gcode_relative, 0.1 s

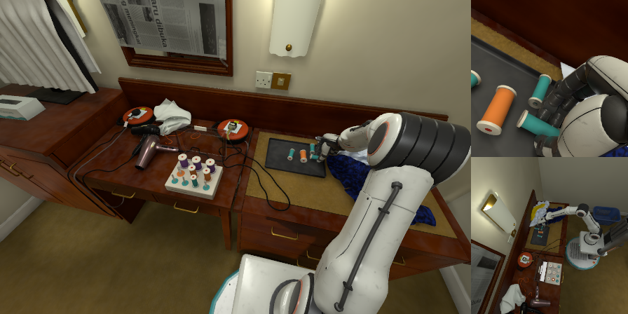R 741 -122 38, 0 9 -100, 100 -8 -1, 17, tips 21 47 176, 34 85 178, 9 86 178, -13 57 87, -30 57 78. Base. Head 13 48. Camera 19 173 747, 65 15 -74, 22 -98 0

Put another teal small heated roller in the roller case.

G91 G1 X-2.7 Y10.8 Z18.3 A1.0 B-0.4 C1.8 S2.4
M100 (ring) 0.1 -0.1 -1.3
M100 (little) 0.0 0.1 -1.1
